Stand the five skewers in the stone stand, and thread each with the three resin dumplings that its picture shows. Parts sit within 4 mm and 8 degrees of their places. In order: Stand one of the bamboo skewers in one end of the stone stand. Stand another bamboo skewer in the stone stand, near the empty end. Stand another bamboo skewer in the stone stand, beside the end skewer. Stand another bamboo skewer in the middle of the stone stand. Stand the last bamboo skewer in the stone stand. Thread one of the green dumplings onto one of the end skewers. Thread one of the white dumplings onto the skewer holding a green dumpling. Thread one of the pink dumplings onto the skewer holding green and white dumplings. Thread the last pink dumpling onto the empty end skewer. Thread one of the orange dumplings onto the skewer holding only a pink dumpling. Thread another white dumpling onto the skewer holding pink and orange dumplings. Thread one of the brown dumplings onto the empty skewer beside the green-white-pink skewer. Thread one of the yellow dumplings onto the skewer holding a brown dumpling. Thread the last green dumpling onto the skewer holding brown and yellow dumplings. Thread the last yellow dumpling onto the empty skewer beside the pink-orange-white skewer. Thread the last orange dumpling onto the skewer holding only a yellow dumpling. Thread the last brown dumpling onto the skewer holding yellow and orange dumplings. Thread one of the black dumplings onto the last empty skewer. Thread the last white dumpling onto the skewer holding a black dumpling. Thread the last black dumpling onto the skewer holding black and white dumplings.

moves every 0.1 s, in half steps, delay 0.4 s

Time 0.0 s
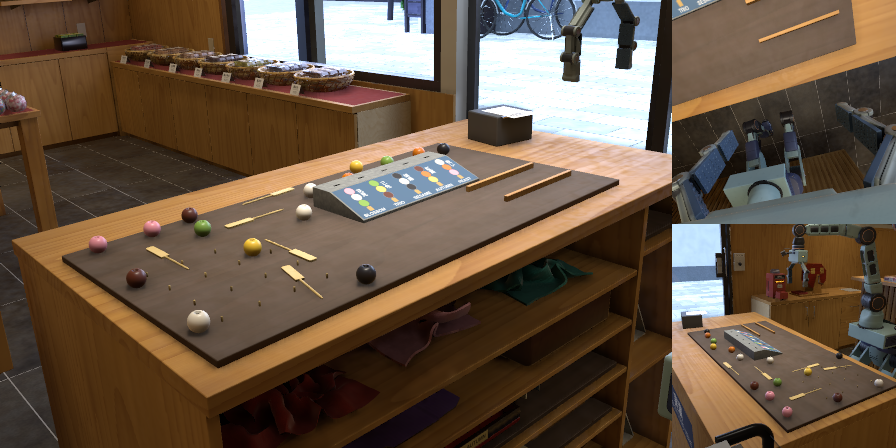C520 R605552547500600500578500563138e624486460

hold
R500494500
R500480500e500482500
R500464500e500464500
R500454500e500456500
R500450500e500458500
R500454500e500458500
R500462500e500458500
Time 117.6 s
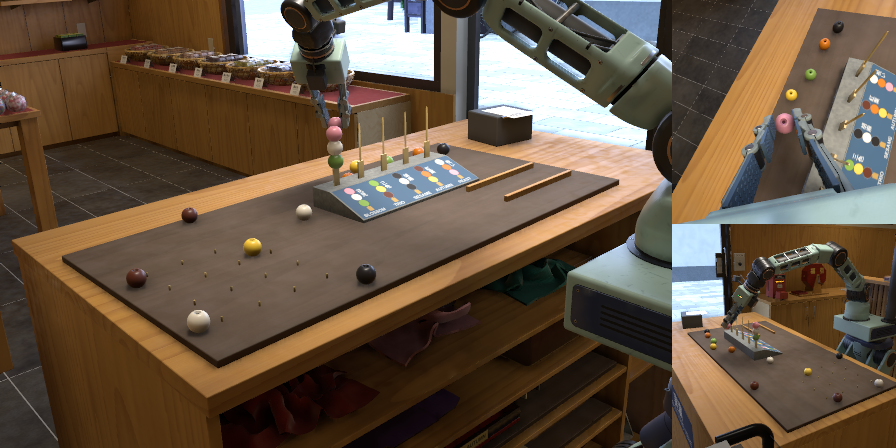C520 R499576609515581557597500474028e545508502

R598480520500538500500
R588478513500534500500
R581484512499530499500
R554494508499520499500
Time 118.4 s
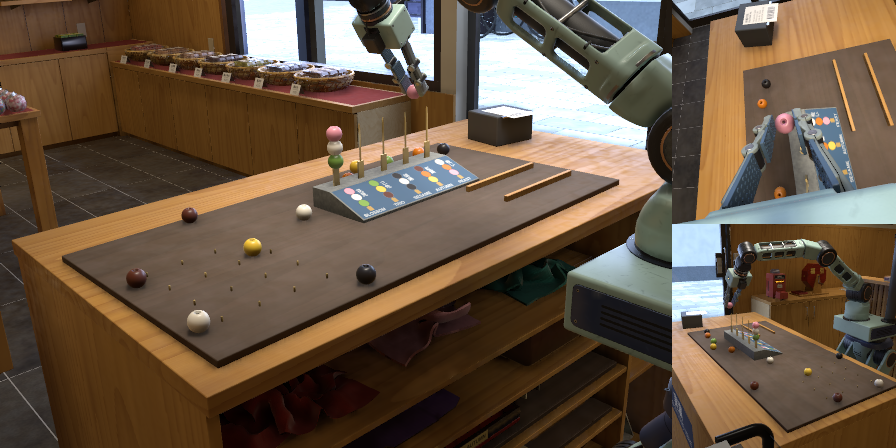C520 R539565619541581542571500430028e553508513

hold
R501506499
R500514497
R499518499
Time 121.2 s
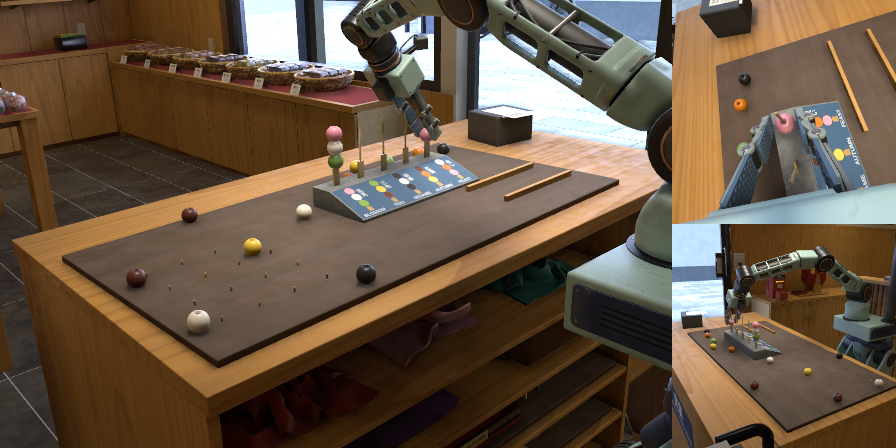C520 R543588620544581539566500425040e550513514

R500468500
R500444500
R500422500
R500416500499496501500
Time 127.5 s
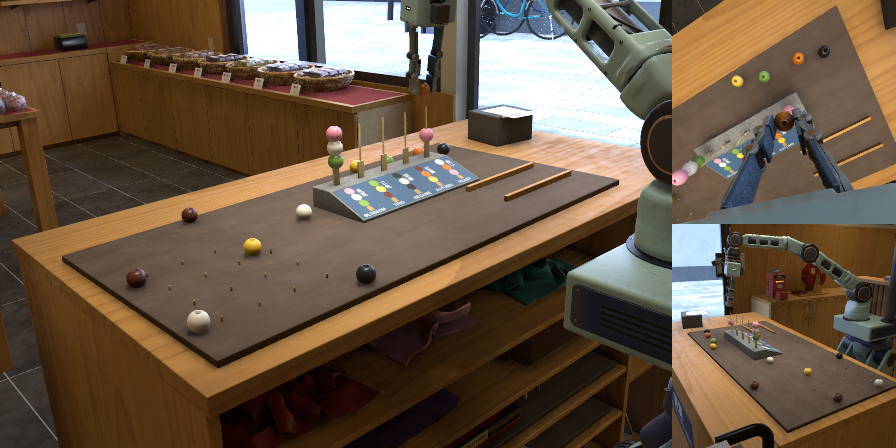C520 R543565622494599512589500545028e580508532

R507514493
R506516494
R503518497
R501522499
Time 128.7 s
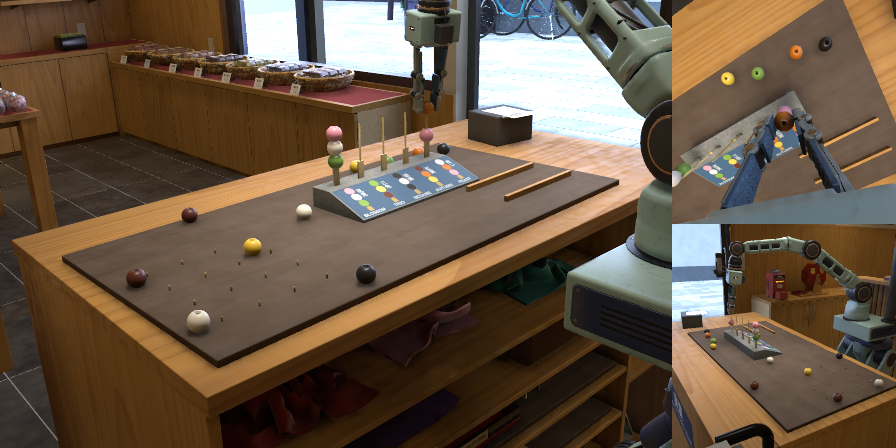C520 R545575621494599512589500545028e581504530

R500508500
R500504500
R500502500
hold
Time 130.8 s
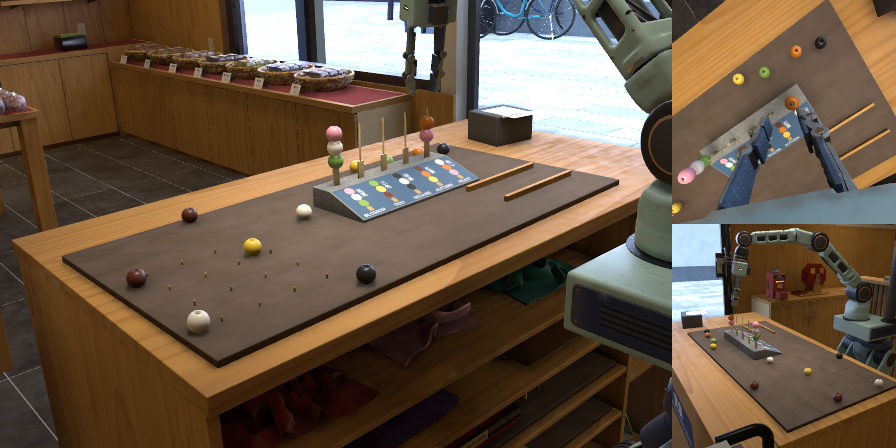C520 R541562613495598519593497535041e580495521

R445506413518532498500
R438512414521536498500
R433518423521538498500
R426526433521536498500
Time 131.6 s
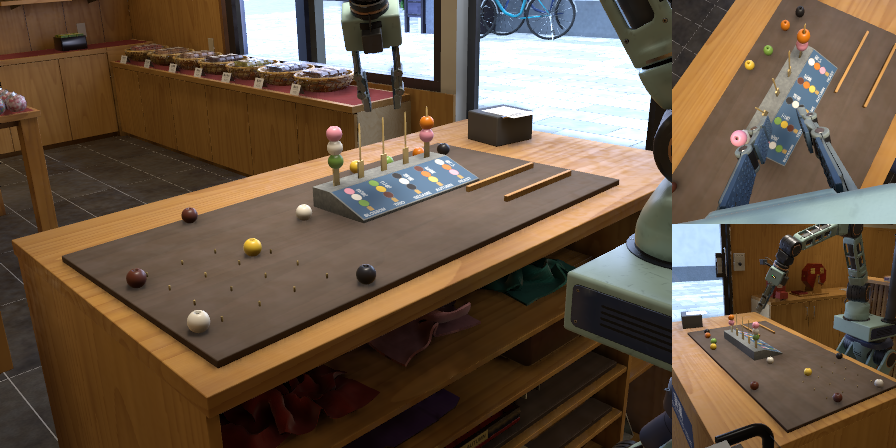C520 R516563575513588546599492487041e571479485

R418562470517524500500
R425570474514522500500
R438578481513518501500
R455582489510514501500
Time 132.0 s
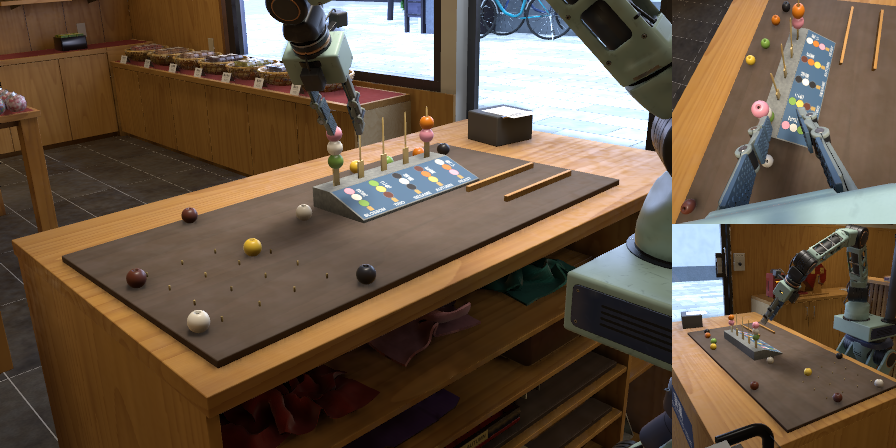C520 R496574564527580554592495461041e548493480

R470574493508510500500
R486552497506506500500
R496530499
hold
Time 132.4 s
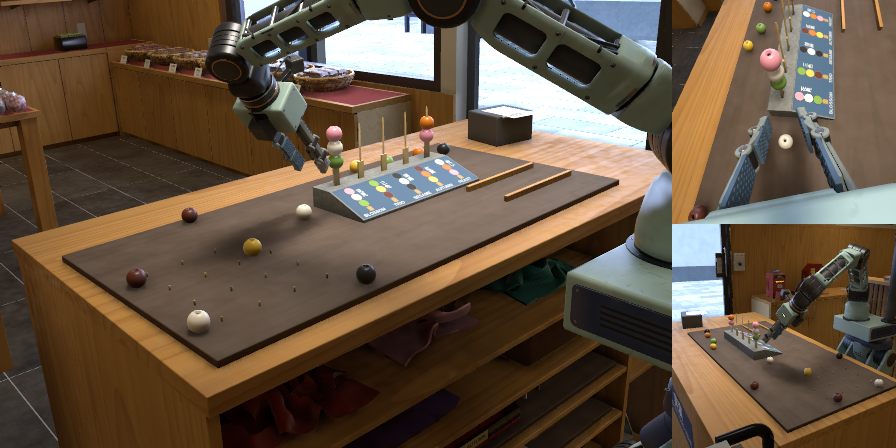C520 R483588559535575556586498449041e535509479

R500502500499500501500
hold
R500500500
R499506499
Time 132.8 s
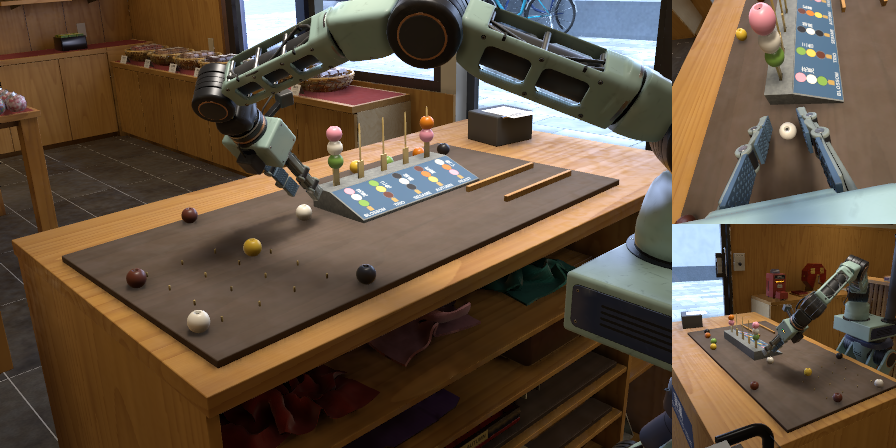C520 R480599559538573557583500445041e529521480

R496514499
R496522499
R499528499
R500528500
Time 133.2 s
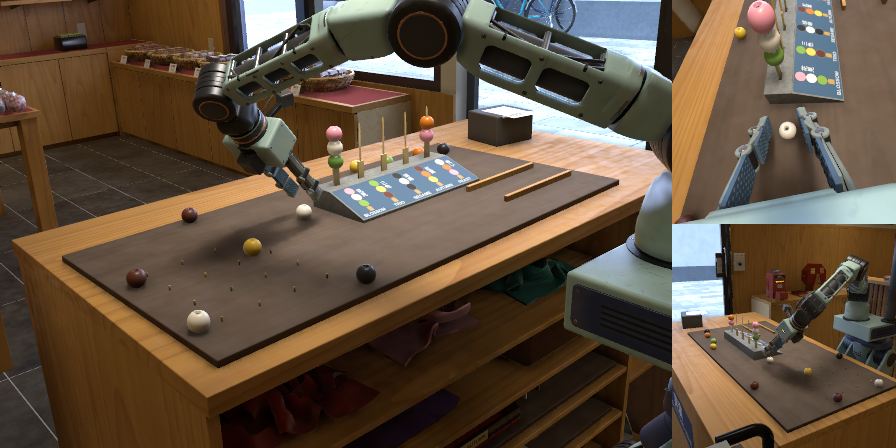C520 R480599559538573557583500445041e529520480

R500524500
R500516500
R500510500
hold
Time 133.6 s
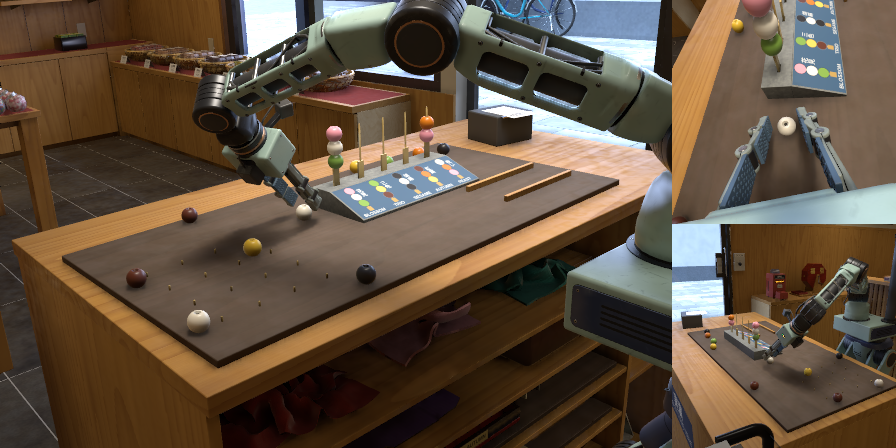C520 R480605558538573557583500445041e527524480

hold
R500500500
hold
hold
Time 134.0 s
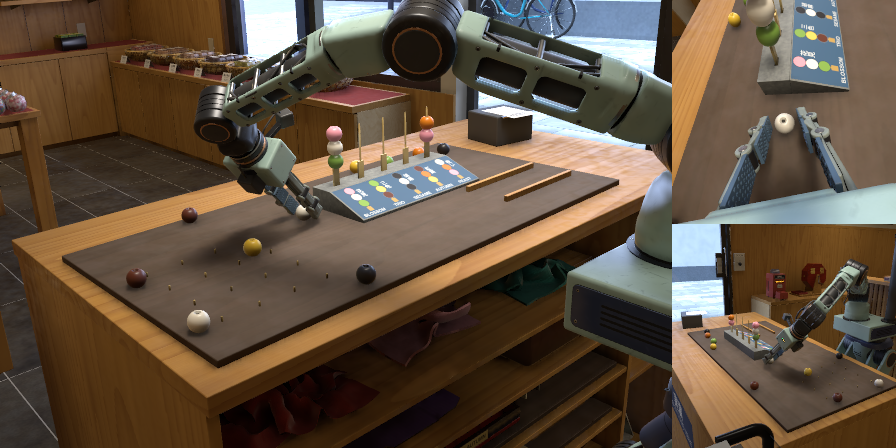C520 R480607558538573557583500445041e527525480

R500500500500500500482
hold
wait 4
R500490500500500500495
R503470500
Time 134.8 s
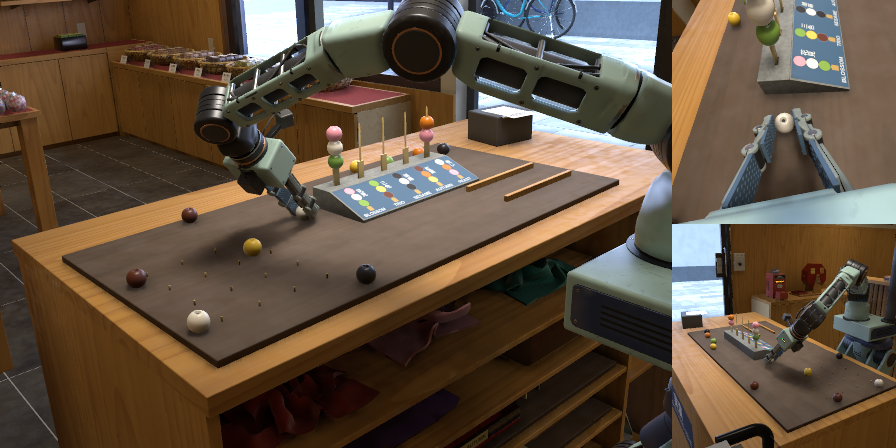C520 R480607558537573557583500445027e527525480

R517446500500502500500
R537428500500504500500
R559424502500506500500
R578430506499508499500
R589440512499508499500
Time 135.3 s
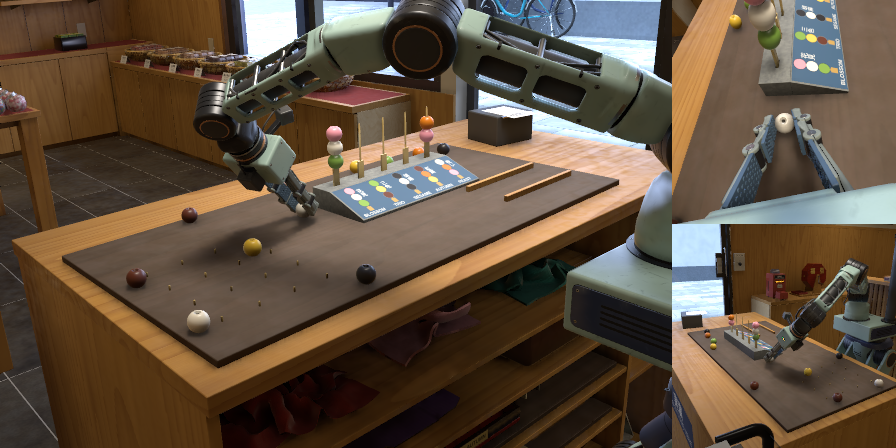C520 R480604558537573557583500445026e527523480

R595448517499508499500
R594454527501510499500
R592460537501510499500
R588464550499510499500
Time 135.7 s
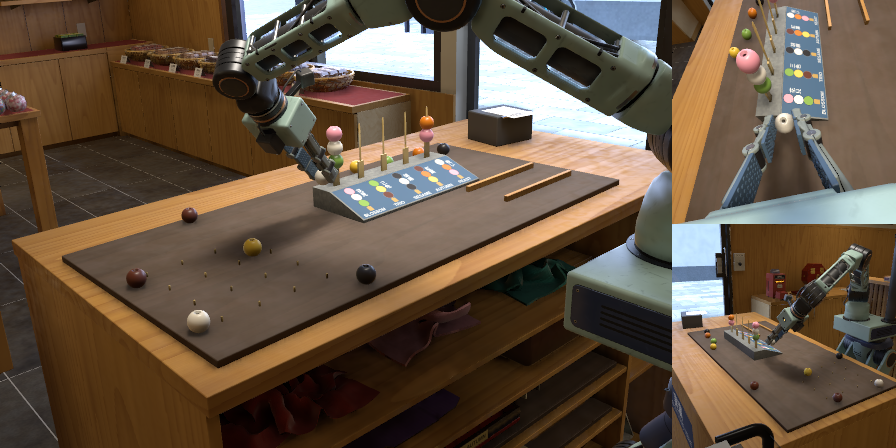C520 R494587559539573555581500442026e539503476

R580468561499510499500
R573472574500510500500
R565474583500508500500
R555476587500508500500
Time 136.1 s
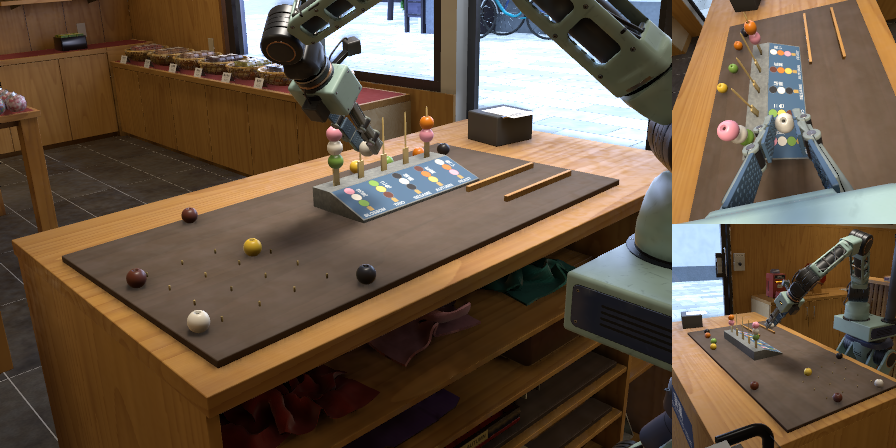C520 R512578565543573553578500437026e547494476

R548476594501508499500
R539478597501506499500
R534478600503504500500
R531480600503504500500
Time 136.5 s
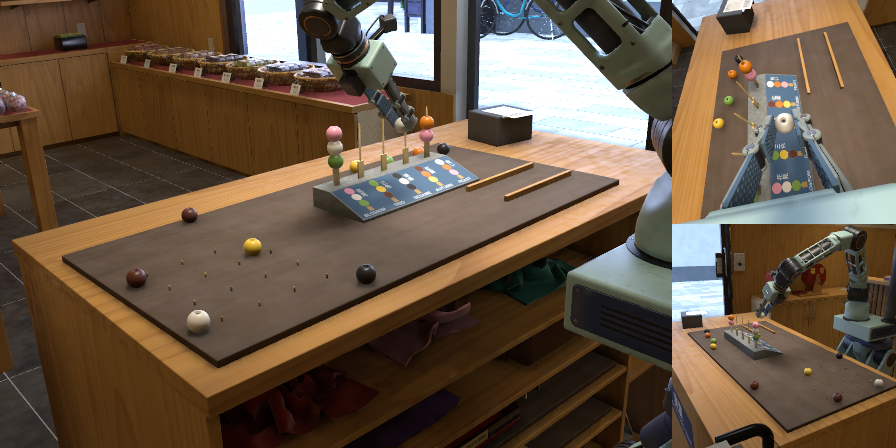C520 R528572580546574549573500432026e552491484

R527484596501506501500
R521492582
R515502554501502499500
R506504528
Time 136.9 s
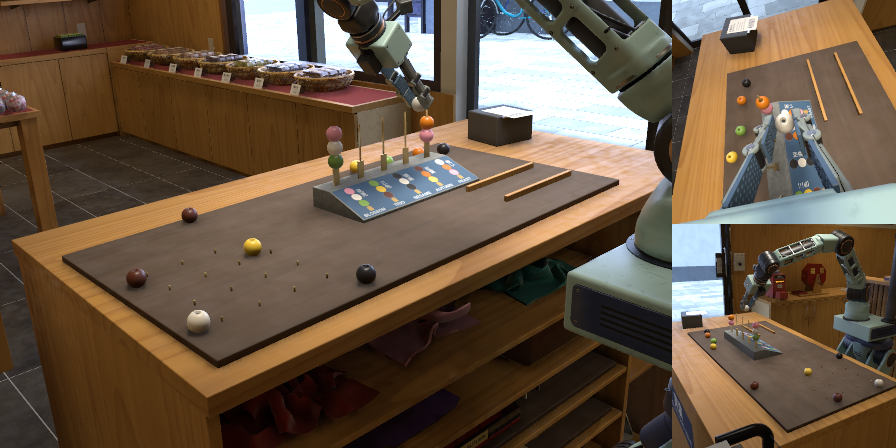C520 R537567601549573547569499428026e552497497

hold
R500500503501500501500
R500498497
hold
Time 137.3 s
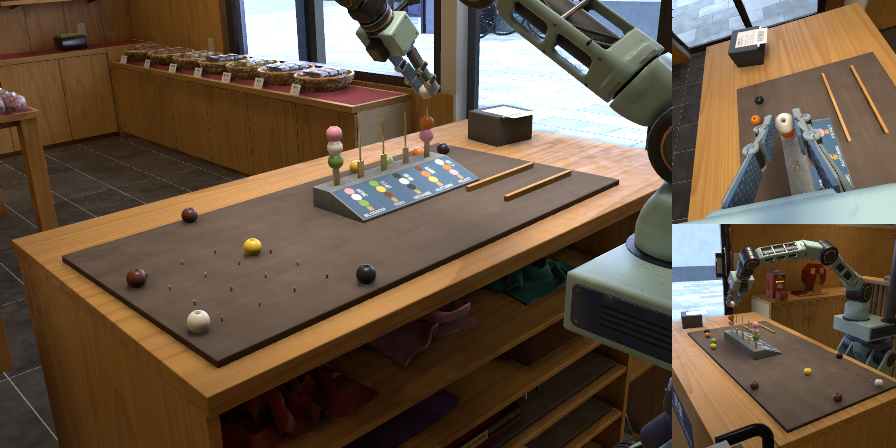C520 R543565619551574545566499425026e553507512

hold
R499506499
R499514496
R499518496
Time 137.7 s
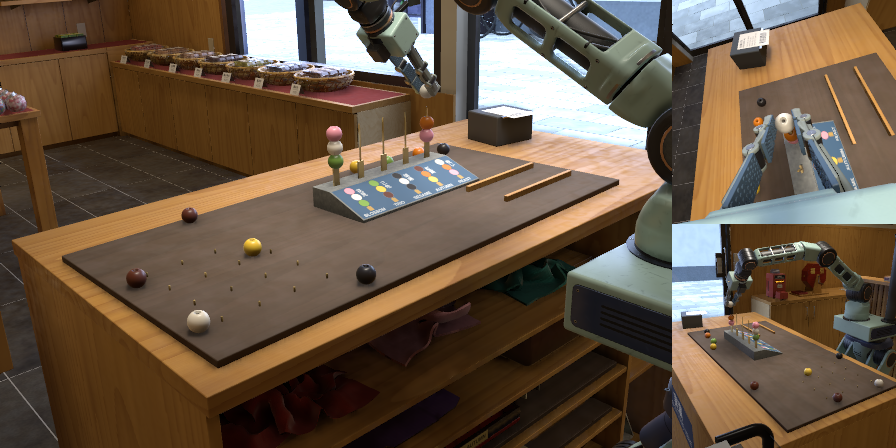C520 R543566620551573545566500425026e553508512

R500518497
R500520500
R500522500
R500522500
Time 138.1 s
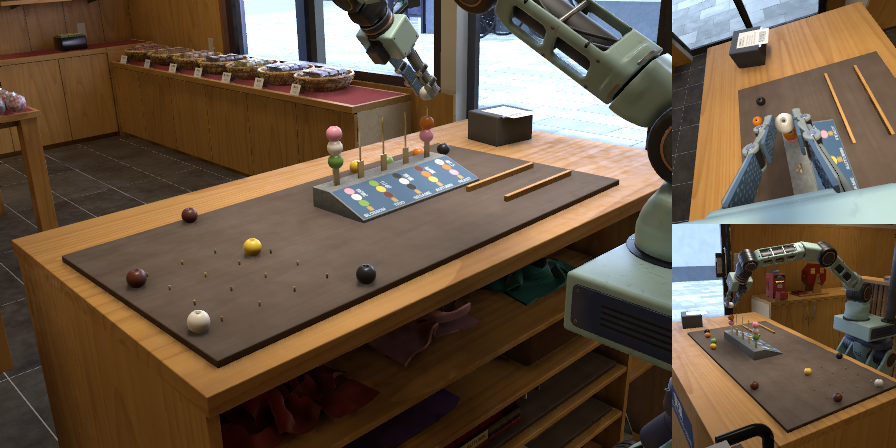C520 R543567619551573545567500425026e552508512

R500518500
R500516500
R500514500
R500508500
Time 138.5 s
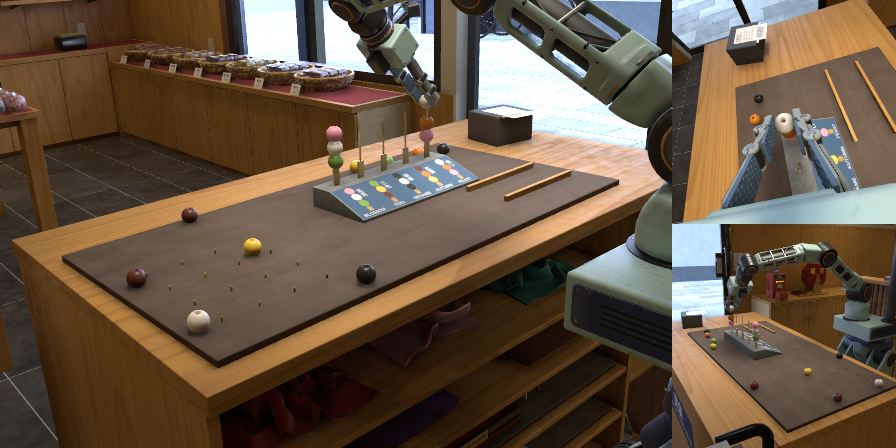C520 R543571619551573545566500425026e551509512

R500504500
hold
hold
R500502500500500500514
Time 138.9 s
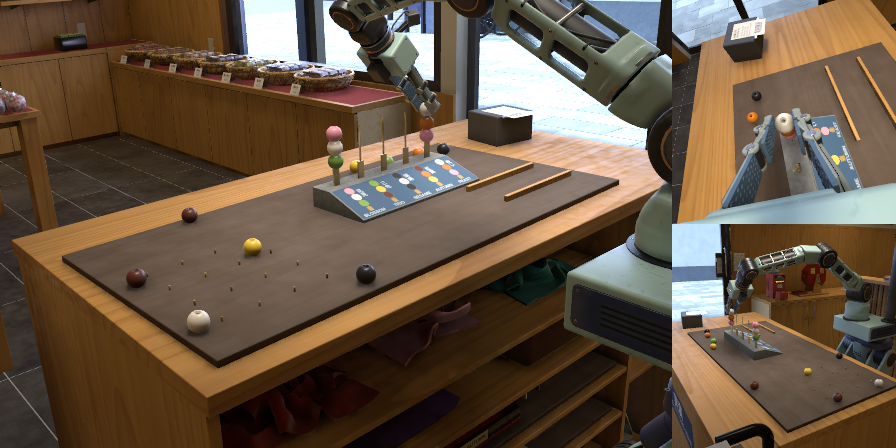C520 R543575619551573545566500425026e551509512

hold
R500500500
hold
R500488500
R500470500
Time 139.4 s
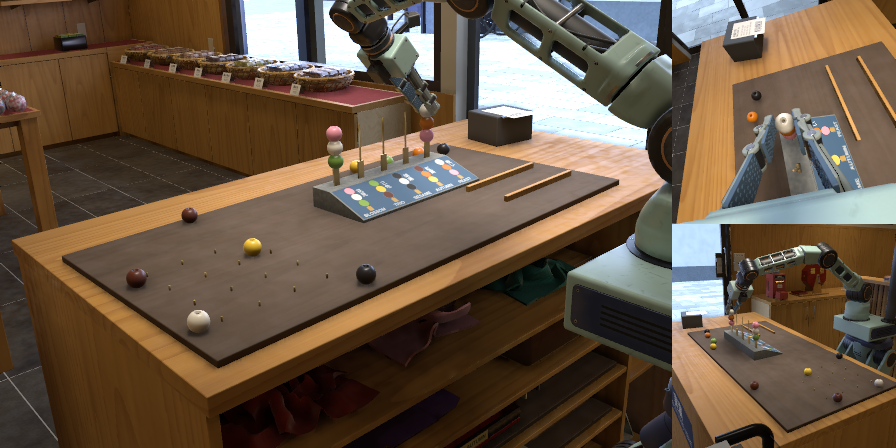C520 R543575619551573545566500425028e551509512

R493456493497502503500
R480452478493502510500
R461458459490502516500
R444468437486504520500
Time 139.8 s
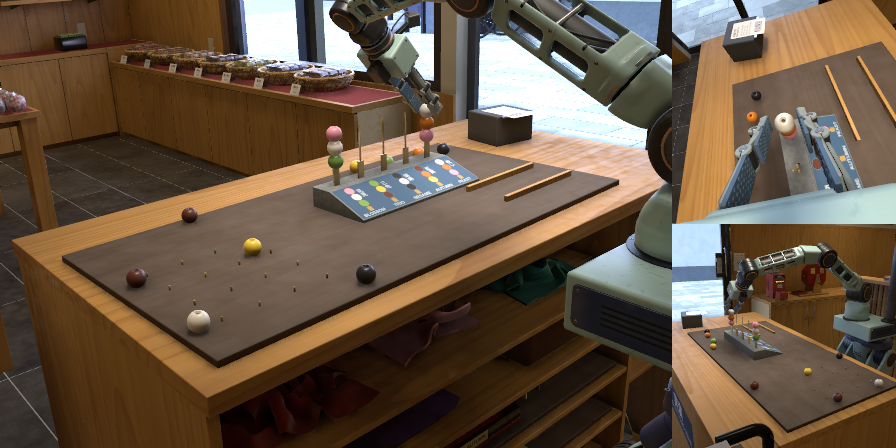C520 R543575619551573545567500425041e551509512

R430486423483506523500
R424496420485506521500
R421502418485504521500
R425508419486504520500
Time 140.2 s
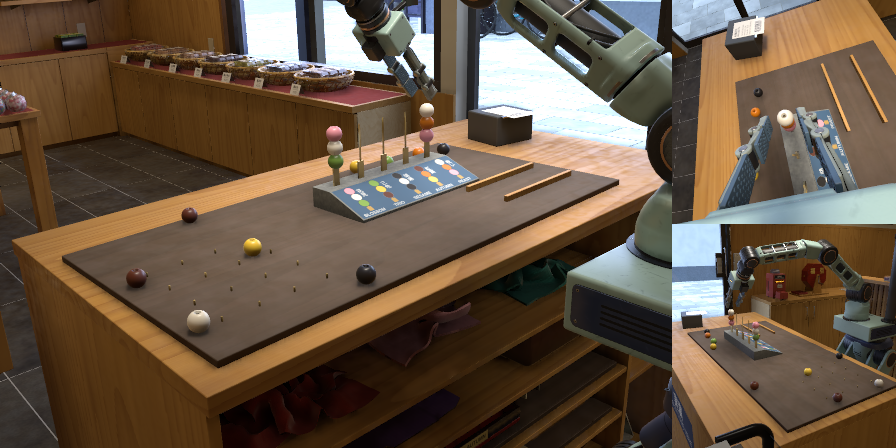C520 R537564613545580540565502424041e554504510

R424510417486506520500
R423512419485506519500
R423514422486504517500
R423516422487502519500
